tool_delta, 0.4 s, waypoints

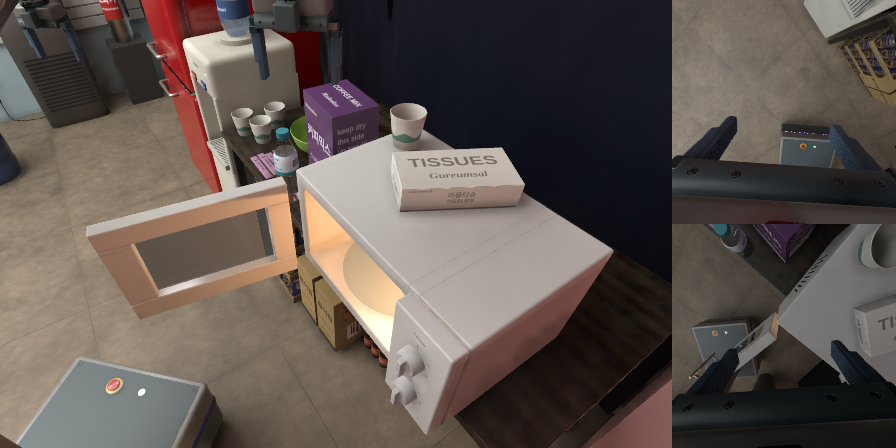R -66 267 644, 0 100 0, 98 0 -22, 110. L -748 387 1091, 0 100 0, 98 0 -22, 110. Camera 1393, -2 69 73, 100 2 0

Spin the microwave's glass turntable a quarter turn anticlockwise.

R500500497500500500500 L500500498
